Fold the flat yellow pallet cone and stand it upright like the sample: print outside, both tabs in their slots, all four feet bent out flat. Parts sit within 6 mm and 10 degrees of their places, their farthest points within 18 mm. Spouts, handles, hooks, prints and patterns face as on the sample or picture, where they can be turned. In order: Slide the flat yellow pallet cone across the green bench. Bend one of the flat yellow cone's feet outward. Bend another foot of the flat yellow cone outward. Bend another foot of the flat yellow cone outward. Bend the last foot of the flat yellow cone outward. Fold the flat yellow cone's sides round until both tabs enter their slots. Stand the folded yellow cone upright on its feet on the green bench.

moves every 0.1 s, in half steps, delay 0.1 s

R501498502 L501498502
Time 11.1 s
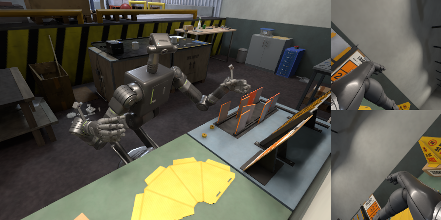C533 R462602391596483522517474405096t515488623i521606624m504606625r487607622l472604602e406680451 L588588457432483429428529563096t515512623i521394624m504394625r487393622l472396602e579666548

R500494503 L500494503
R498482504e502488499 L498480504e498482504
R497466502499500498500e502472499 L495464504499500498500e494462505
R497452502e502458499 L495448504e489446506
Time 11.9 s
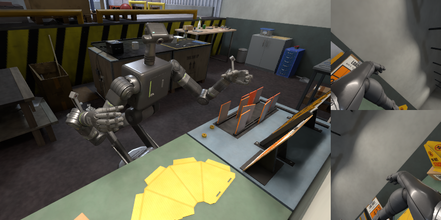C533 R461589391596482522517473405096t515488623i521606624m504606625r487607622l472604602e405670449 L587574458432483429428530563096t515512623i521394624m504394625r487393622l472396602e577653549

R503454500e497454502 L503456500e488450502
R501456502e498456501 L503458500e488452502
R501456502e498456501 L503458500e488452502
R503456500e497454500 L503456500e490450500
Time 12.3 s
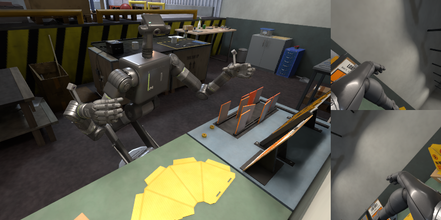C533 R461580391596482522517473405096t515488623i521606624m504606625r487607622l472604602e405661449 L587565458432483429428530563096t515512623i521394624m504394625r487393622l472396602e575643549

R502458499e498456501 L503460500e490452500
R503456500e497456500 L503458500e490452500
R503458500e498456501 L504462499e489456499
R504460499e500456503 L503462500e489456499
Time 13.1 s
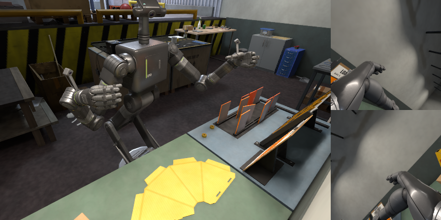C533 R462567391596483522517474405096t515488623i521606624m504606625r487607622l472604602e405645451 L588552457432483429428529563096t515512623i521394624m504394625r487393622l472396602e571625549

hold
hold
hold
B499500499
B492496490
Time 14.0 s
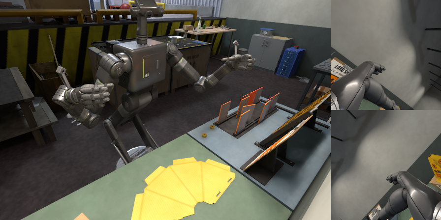C533 R448567393597484516511474404096t515488623i521606624m504606625r487607622l472604602e392645457 L578553451427483434432528568096t515512623i521394624m504394625r487393622l472396602e564626544

B452480442
B463485455
B478491472
hold
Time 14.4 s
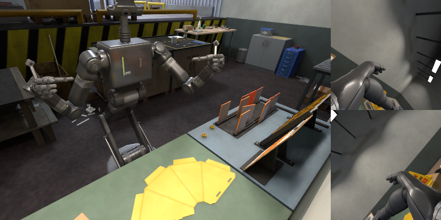C533 R401567407598482498494474404096t515488623i521606624m504606625r487607622l472604602e361645479 L539551441416484448445530578096t515512623i521394624m504394625r487393622l472396602e546626533

hold
hold
hold
hold
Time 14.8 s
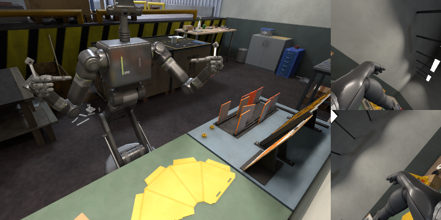C533 R403567406599484498494474404096t515488623i521606624m504606625r487607622l472604602e361645479 L542553439416483448445528579096t515512623i521394624m504394625r487393622l472396602e546625533

hold
hold
hold
R504498499
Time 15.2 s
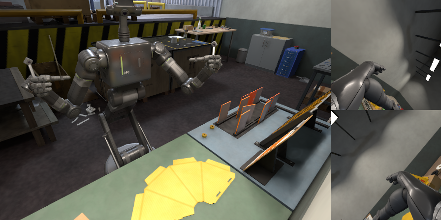C533 R401567407598483498493474404096t515488623i521606624m504606625r487607622l472604602e361645479 L540552440416484448446529579096t515512623i521394624m504394625r487393622l472396602e546626533

hold
hold
hold
R506496501
R512494498496498498500
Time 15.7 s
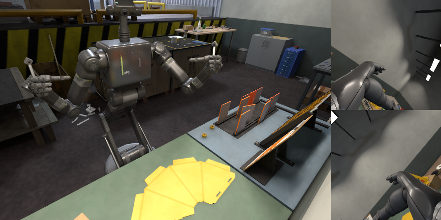C533 R402567407598483498493474404096t515488623i521606624m504606625r487607622l472604602e361645479 L540552440416484448446529579096t515512623i521394624m504394625r487393622l472396602e546626533

R519492498492496499500e504500489
R525488496488494497500e504500486
R532484495486494496500e503500482
R538482493484494492500e508502478
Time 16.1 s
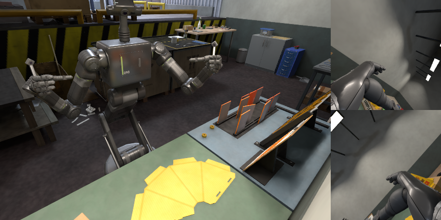C533 R405565406598481502496468405096t515488623i521606624m504606625r487607622l472604602e362645477 L540552440416484448446529579096t515512623i521394624m504394625r487393622l472396602e546625533

R545478492481492492500e509500473
R552476492478492492500e511498468
R559474494478492492500e513498464
R565474495478494489500e514498463
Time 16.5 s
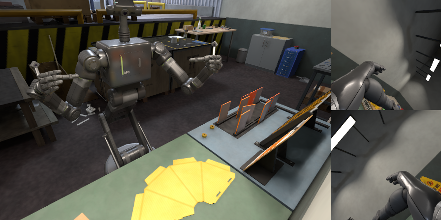C533 R414561405597477510499456410096t515488623i521606624m504606625r487607622l472604602e364645471 L540552440416484448446529579096t515512623i521394624m504394625r487393622l472396602e546625533

R570472495477494487500e513496459
R575474494477496487500e515494458
R579476493480498488500e515492455
R583478495481500489500e517490454
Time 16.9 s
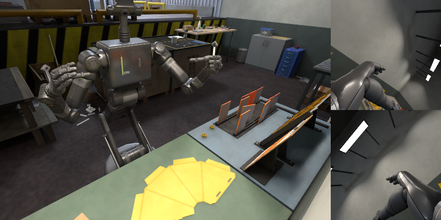C533 R428556404594472517498443418096t515488623i521606624m504606625r487607622l472604602e366644463 L540552440416483448445529579096t515512623i521394624m504394625r487393622l472396602e546626533

R589482496483502491500e517488454
R593488498487504493500e515484452
R597494500489508496500e514482453
R601502502490510500500e514480453
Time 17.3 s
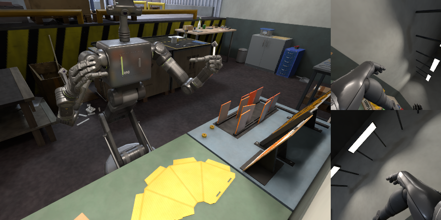C533 R446553402593468520493434425096t515488623i521606624m504606625r487607622l472604602e370642454 L541552440416483448445529579096t515512623i521394624m504394625r487393622l472396602e546625533

R604512502491512505500e514478453
R604524502495514509500e512476454
R606536505496516514500e509474454
R603544507495518519500e508470455
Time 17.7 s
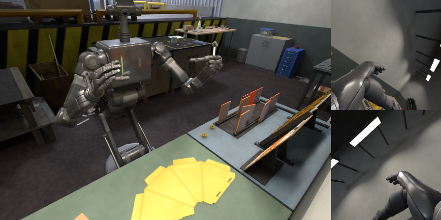C533 R467556402595472513489430429096t515488623i521606624m504606625r487607622l472604602e374638445 L541552440416483448445529579096t515512623i521394624m504394625r487393622l472396602e546626533

R599558508494520525500e508470458
R591570509494522531500e504468461
R584582510492522535500e503468462
R574590510490522539500e503468465
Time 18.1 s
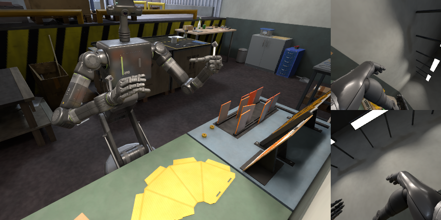C533 R486569402599489500492426433096t515488623i521606624m504606625r487607622l472604602e376633437 L541552440416483448445529579096t515512623i521394624m504394625r487393622l472396602e546626533

R565600507488524543500e501468466
R551602506488524546500e501468469
R537604504486522547500e499468470
R525604503486520547500e499470473
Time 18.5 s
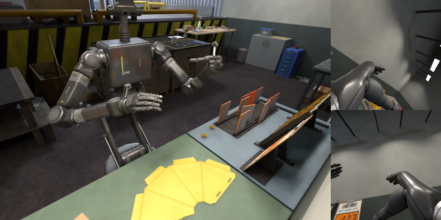C533 R499591403597518484504421439096t515488623i521606624m504606625r487607622l472604602e377627430 L541552440416483448445529579096t515512623i521394624m504394625r487393622l472396602e546625533

R514606502483518546500e499472476
R504600499485516545500e498472478
R496594498485516542500e498474481
R489584496486514540500e499476486
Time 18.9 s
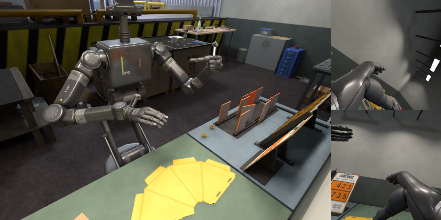C533 R501613402585544470522419446096t515488623i521606624m504606625r487607622l472604602e376622426 L541552440416483448445529579096t515512623i521394624m504394625r487393622l472396602e546626533

R483578495487512538500e497480487
R481568495487510536500e498484488
R480554498490510529500e500486490
R482542497490508523500e499488493
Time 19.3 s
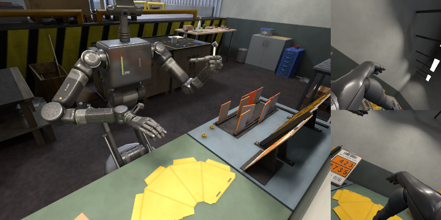C533 R497629400568560458538422450096t515488623i521606624m504606625r487607622l472604602e376618423 L541553440416483448445529579096t515512623i521394624m504394625r487393622l472396602e546626533

R485530497494506518500e498490494
R489522499496504514500e499494496
R493510501
hold
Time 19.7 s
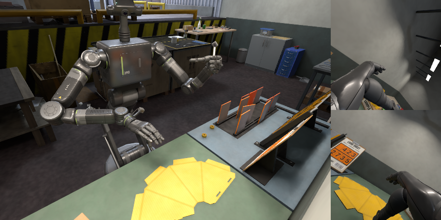C533 R494635399559566453545425452096t515488623i521606624m504606625r487607622l472604602e376616422 L541552440416483448445529579096t515512623i521394624m504394625r487393622l472396602e546626533

hold
R500498503
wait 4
R500496503
R498494504
hold
hold
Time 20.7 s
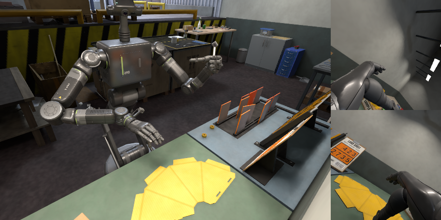C533 R494635399559566453545425452096t515488623i521606624m504606625r487607622l472604602e376616422 L541552440416483448445529579096t515512623i521394624m504394625r487393622l472396602e546626533

hold
Rt516508501i501510496m500512498r499511496l497506496
Rt521516501
Rt518527502i501509496m500510498
Rt511526499m500504499
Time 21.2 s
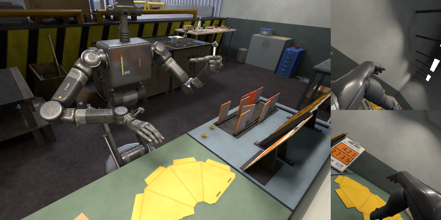C533 R494635399559566453545425452096t529496624i522612621m504616624r487615619l470608600e376616422 L541552440416483448445529579096t515512623i521394624m504394625r487393622l472396602e546626533

Rt507520498
Rt507510497r500501500
Rt508504498
Rt509502498
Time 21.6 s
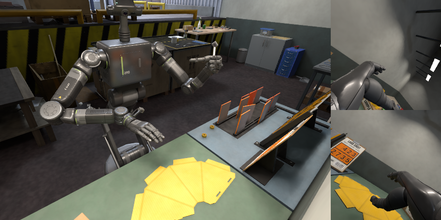C533 R494635399559566453545425452080t542523623i522617619m504620623r487618618l469609599e376616422 L541552440416483448445529579096t515512623i521394624m504394625r487393622l472396602e546626533

Rt509501497l500501499
Rt509501497
Rt509501497
Rt509501497
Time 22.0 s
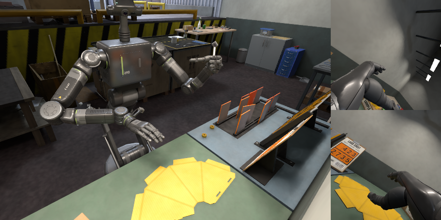C533 R494635399559566453545425452078t553525620i522617619m504620623r487618618l470608600e376616422 L541552440416483448445529579096t515512623i521394624m504394625r487393622l472396602e546626533

Rt509501496
Rt509501495 Lt505497501i500497499m500499500
Rt509501495 Lt534476501i501487494m500492499r500497499
Rt508501495 Lt556446489i503478488m500478495r499488496l498496497
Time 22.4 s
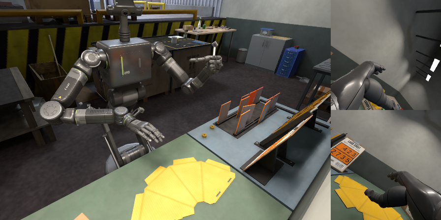C533 R494635399559566453545425452077t565526615i522617619m504620623r487618618l470607600e376616422 L541552440416483448445529579096t516511623i521394624m504394625r487393622l472396602e546626533

Rt508502495 Lt551421468i505469477m500465486r497476488l494493495
Rt508502495 Lt513414454i504476480m500469484r496473484l491487489
Rt509502493 Lt485436462m501482487l491485486
Rt512504490 Lt478466478m501490491r498490492l494489489
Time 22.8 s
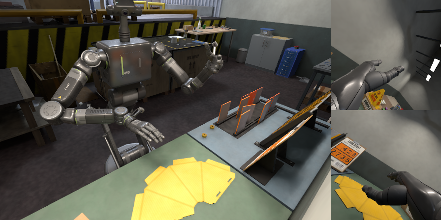C533 R494635399559566453545425452075t576528608i522617619m504620623r487618618l470609599e376616422 L541552440416483448445529579055t579431595i525364606m504358613r485369610l467390599e546625533

Rt513505488 Lt487489494i501496495m500493493r499492492
Rt513506487 Lt493497500l498496496
R501500502t512506486 L497504500502502496500t497498500l498495494
R501504502t511507485 L496512495504504489500t498499500l499496495
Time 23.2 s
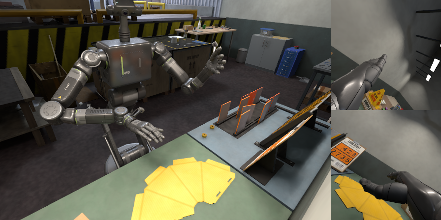C533 R494635399559566453545425452070t592534594i522617619m504620623r487618618l469610598e376616422 L541552440416483448445529579028t558397574i526361602m504347603r483356599l461381591e546625533

R502510499501500502500t509507485 L497528487510508477500i500496496
R502518496502500503500t507507486 L495546478516512462500
R503522495504500505500t505506488 L493560472523516451500
R505524496505500503500t504505489 L491566469523516446500i501497496
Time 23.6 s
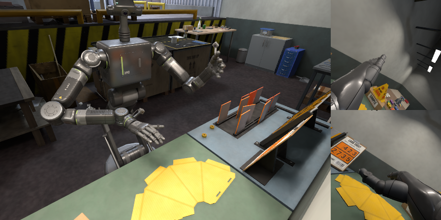C533 R494637399558567454546426451061t605542575i522617619m504620623r487618618l469610598e376616422 L540559437412499452454531583029t555396574i526359600m504347602r483355598l461380589e548622532

R506524495505500503500t503504491 L488570466525518444500
R506524495505500503500t502503494 L485570466525518444500
R503524495504500505500 L485570466525518442500
R503524495504500505500 L485570466525518442500
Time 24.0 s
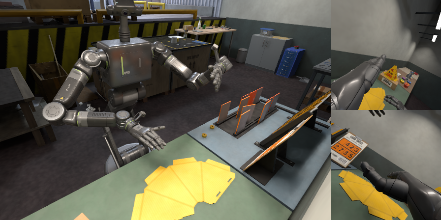C533 R495643398557570456548429449055t609548563i522617619m504620623r487618618l469610598e378618422 L538574430414539466477530593029t555396574i527358599m504347602r483355598l461380589e553612527

R503526495504500505500 L484570464525518442500i500497496
R506526495505500503500t500501499 L484572464525518442500i500497497
R505526496505500503500t500501498 L483572465524518443500i500498497
R503526495505500503500 L481574464524518443500i500498497
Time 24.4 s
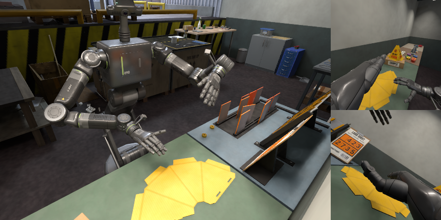C533 R496648396555573458550432447054t610549562i522617619m504620623r487618618l469610598e379619422 L536590424434574486499518598030t555396574i527357598m504347602r483355598l461380589e554602518

R503526495504500505500t500501498 L481574464524516443500i500501500
R505524496504500505500 L481574464524516443500i500501501
R506524495504500505500 L484580470521516450500
R506524495505500503500 L486586476518514458500
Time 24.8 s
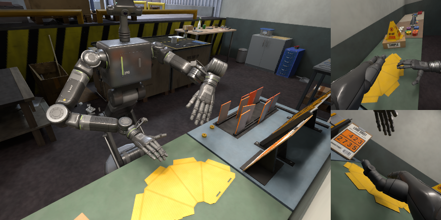C533 R497654395552576461552435444053t610550559i522617619m504620623r487618618l469610598e381620423 L533607417467594506515498599030t555396574i527357597m504347602r483355598l461380589e550594508

R506524495 L490596485510508471500
R505524496504500502500 L495604494506504485500
R505526496504500505500 L498612501501502494500
R508524497504500505500t500501499 L500614503e490550513
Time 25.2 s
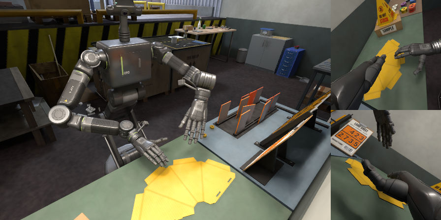C533 R498660393551578464553438442053t610550559i522617619m504620623r487618618l469610598e383621423 L532629413489598518520485597030t555396574i527357597m504347602r483355598l461380589e544599504

R506524495504500505500 L500612503
R505524496505500503500t500500499 L501606502
R503520498505500503500 L500590503
R504514499 L500564503
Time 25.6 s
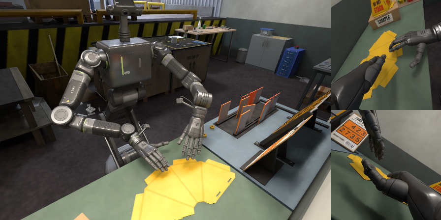C533 R499666392548581466555442440052t610551558i522617619m504620623r487618618l469610598e386622423 L532651413489598517520485597030t555396574i527357597m504347602r483355598l461380589e541608506

R502506499 L500536503
Rt500500501 L500516503500500500500
hold
Rt501500500
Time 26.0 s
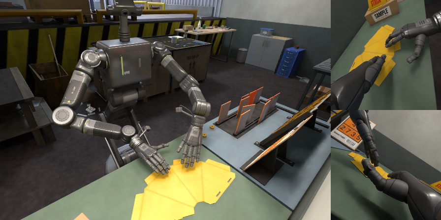C533 R500667392548581467556443440053t610551558i522617619m504620623r487618618l469610598e386622423 L532658413489598517520486597030t555396574i527357597m504347602r483355598l461380589e540610506

Rt500500499
hold
hold
Rt500500501 L501496504
L499494506
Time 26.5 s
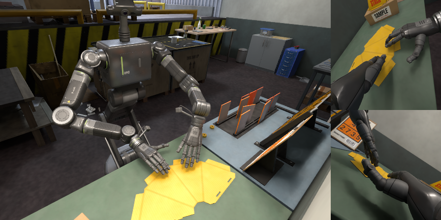C533 R500667392548581467556443440052t610551558i522617619m504620623r487618618l469610598e386622423 L532658413489598517520485597030t555396574i527357597m504347602r483355598l461380589e540610506

Rt500500501
Rt500500499 L500496503
hold
Rt500499500
